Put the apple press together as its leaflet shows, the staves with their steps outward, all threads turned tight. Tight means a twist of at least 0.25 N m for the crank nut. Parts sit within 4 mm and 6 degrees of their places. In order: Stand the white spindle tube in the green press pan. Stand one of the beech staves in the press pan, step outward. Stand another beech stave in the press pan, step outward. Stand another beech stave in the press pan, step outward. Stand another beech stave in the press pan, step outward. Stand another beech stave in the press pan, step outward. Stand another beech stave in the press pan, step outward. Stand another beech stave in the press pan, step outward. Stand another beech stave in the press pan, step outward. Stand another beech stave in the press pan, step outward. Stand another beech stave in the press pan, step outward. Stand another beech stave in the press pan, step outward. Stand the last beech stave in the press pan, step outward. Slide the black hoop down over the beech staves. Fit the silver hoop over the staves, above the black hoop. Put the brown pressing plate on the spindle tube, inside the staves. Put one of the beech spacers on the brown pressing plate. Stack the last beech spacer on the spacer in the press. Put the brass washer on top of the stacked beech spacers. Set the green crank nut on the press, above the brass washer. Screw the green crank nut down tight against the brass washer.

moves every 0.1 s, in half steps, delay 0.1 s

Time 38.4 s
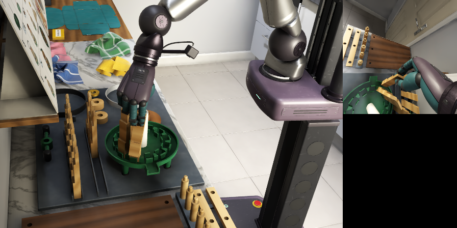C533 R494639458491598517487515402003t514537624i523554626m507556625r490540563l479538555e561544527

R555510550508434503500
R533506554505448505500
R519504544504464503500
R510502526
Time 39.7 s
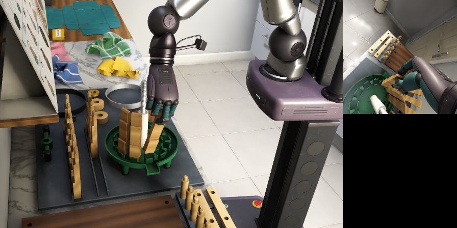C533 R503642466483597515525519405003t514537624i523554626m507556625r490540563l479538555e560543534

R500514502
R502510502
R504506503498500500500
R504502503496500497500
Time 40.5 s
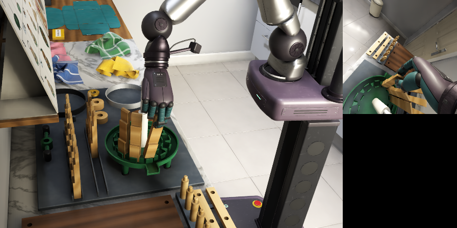C533 R501645468491599509522511403003t514537624i523554626m507556625r490540563l479538555e556545535

R469512529480500476500
R478518521487500484500
R488516512491500490500
R497510508
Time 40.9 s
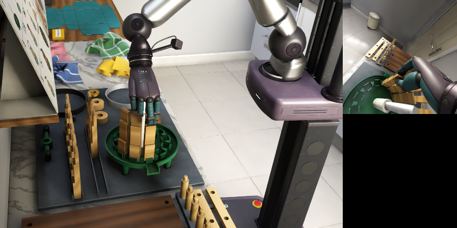C533 R496648472504600498523497403003t514537624i523554626m507556625r490540563l479538555e547550541

hold
hold
hold
R502498502t503521491i497488495m499491495
R502494502t501507498i499496499m500497499
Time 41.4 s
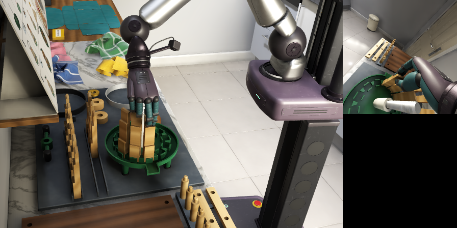C533 R496648472505600497523496403003t514537624i523554626m507556625r490540563l479538555e545552542

R502490502t500499500i500501500m500501500
R502482502t500497500i500503500m500503500
R502464502t500496500i500505500m500505500
R502450502t501486500i501517499m500515500r500500502l500500501
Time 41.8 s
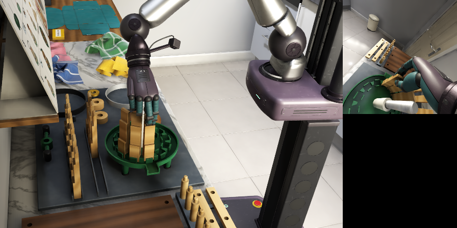C533 R496647472505600497523496403009t514534624i523557626m507558625r490540563l479538555e546551542

R502456502t501489500i501514499m499511500l500500502
R500472502500504500500t501493500l500501504
R480478499502524500500i500502500r500500502
R456474499502548502500
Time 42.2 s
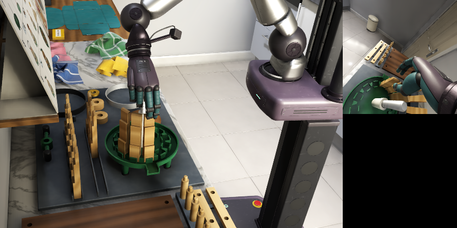C533 R495640472505600497519496402033t515523624i524571625m506570625r490540565l479538558e549549542

R433476511502574502500i500499500l500500501e533480487
R422486529502590502500l500500501
R413506544502602502500
R408524551504606503500
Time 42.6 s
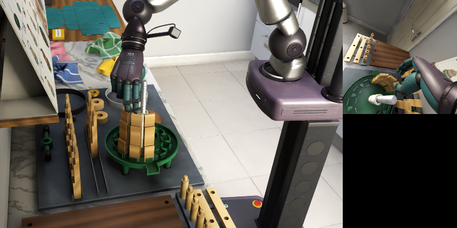C533 R482638475503600497470498404032t515523624i524570625m506570625r490540566l479539559e554545540

R406538553504606503500
R408546551504606503500
R417548547504600503500
R426546540506592503500
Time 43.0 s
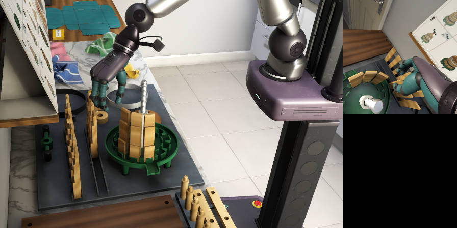C533 R467644483502600498425500434032t515523624i524570625m506570625r490540566l479539559e556546533

R442536531506572503500
R460524520503550505500
R480512513
R492506509502512502500
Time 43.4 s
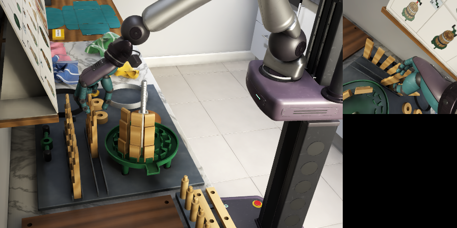C533 R458650487500600499405500469032t515523624i524570625m506570625r490540566l479539559e556551517

hold
hold
hold
R504498503
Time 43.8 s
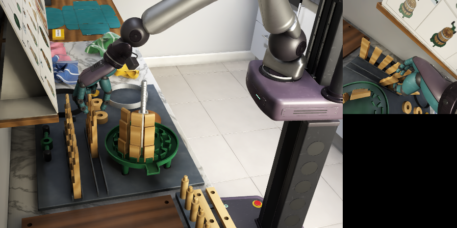C533 R457651488500600500404500472032t515523624i524570625m506570625r490540566l479539559e556552514

R504508503t500505500i500495500m500496500
R502524502500498500500
R502540502t500505500i500495500m500496500
R500548502t500504500i500494500m500496500
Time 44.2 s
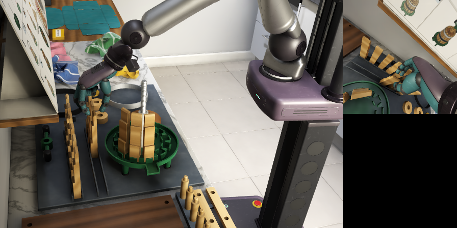C533 R457653488500600500404500472024t515527624i524566626m506567625r490540566l479539559e556553514

R502540500498498500500t500504500i500495500m500496500
R502524502t500504500i500494500m500496500
Rt500504500i500494500m500496500
Rt500504500i500494500m500496500
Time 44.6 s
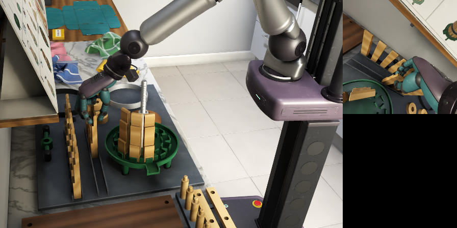C533 R457660488500600500404500471014t515532624i524559626m506562625r490540566l479539559e552555514

Rt500504500i500494500m500496500
Rt500505500i500494499m500495500
Rt500500499i500499499m500495500
Rt500500499m500495500
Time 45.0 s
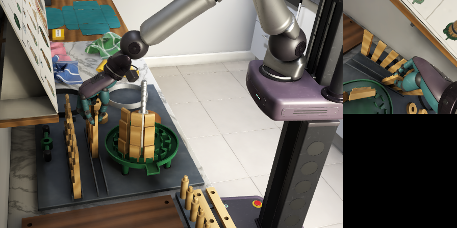C533 R457660488500600500404500471006t515534625i525554626m506557625r490540566l479539559e552555515

Rt501508498i499495499m500499499
Rt502520494i498490497m500496497r500500498l500501498
Rt503529489i496485494m499491494r500500497l501500497
Rt503530487i495484493m499487493l501500497
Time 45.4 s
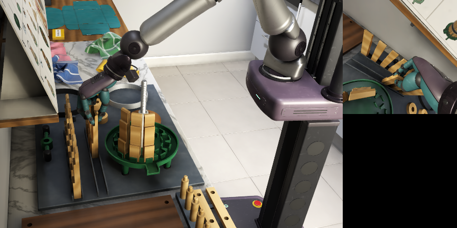C533 R457660488500600500404500471004t515536624i525554626m507556625r491540564l479539558e552555515

Rr500500498l501499497
Rt504528488
hold
hold
hold
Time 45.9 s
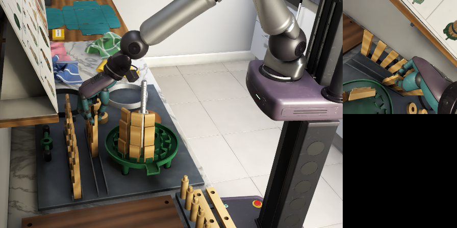C533 R457660488500600500404500471003t513536624i521554626m507555625r491540562l479538555e552555515

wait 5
R502486502
R502474502
R502456502e522488490
R504444503502498500500e525484496
R508430503502482498500e518474525
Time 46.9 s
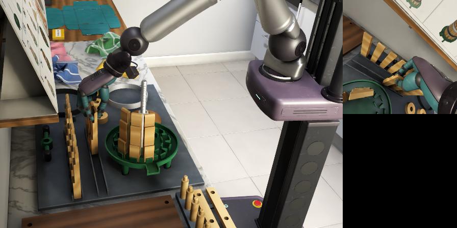C533 R457655488500600500404500471003t513536624i521554626m507555625r491540562l479538555e555553514

R515424509505462497500e510466561
R534428524507440497500e509458591
R561436537509426497500
R591456552508420499500
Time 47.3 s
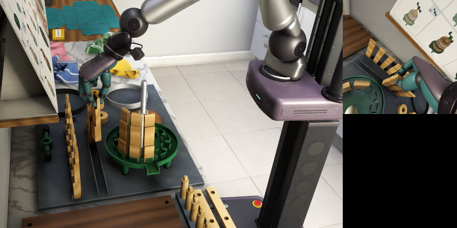C533 R459645489501600502411502454003t513536624i521554626m507555625r491540562l479538555e556548522

R611472561510416500500
R623486565510416500500
R629490564510416500500
R633492555510416502500
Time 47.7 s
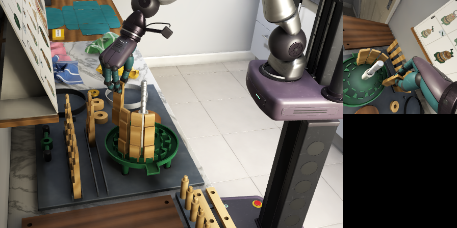C533 R479639500498599510448507415003t513537624i521554626m507555625r491540562l479538555e565539543

R634492537508414503500
R624492501508414503500
R606494461508416503500
R578500420507416505500
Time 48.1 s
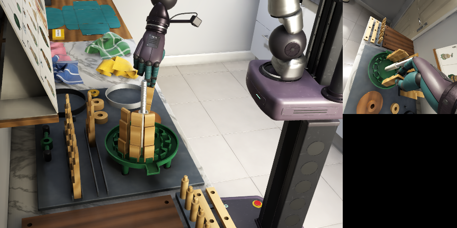C533 R498637505490599512489511401003t513537624i521554626m507555625r491540562l479538555e573536548

R555506392507416505500
R542514381507420507500e451520463
R537520387505426507500e450522459
R533518412501442506500
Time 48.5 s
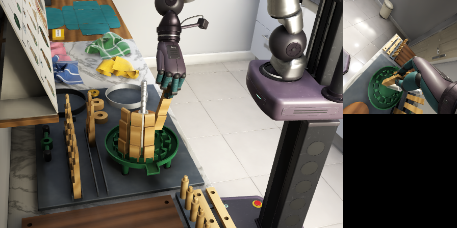C533 R509639486480598509542517411003t513537624i521554626m507555625r491540562l479538555e568538543

R524512441499460504500
R515504470
hold
hold
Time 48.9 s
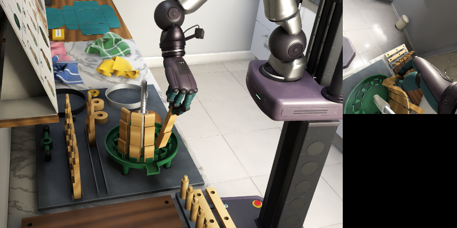C533 R512641476476597504561518423003t513537624i521554626m507555625r491540562l479538555e565540540

hold
R500508500504490501500
R496516497508482499500
R496520497508482499500
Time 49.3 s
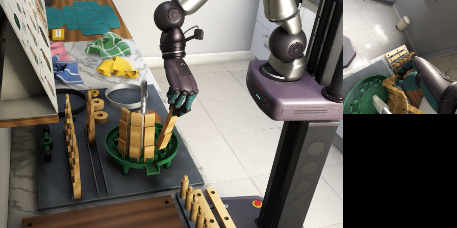C533 R512642475476597505565520426003t513537624i521554626m507555625r491540562l479538555e563541539

R498516500
R502512502
R504508503
R504504503500500498500
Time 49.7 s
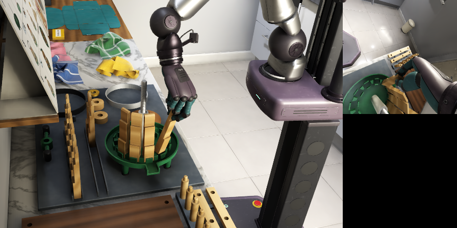C533 R512645475476597506568521430003t513537624i521554626m507555625r491540562l479538555e560542537

R501500504499500494500
R485498508497500483500
R468498509495500471500
R456504511494500464500
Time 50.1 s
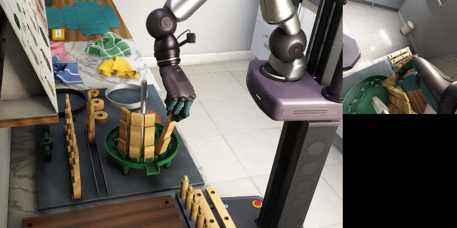C533 R511645475482598505569516430003t513537624i521554626m507555625r491540562l479538555e558543537

R454510510495500467500
R466516508496500475500
R481518507496500485500
R491514505
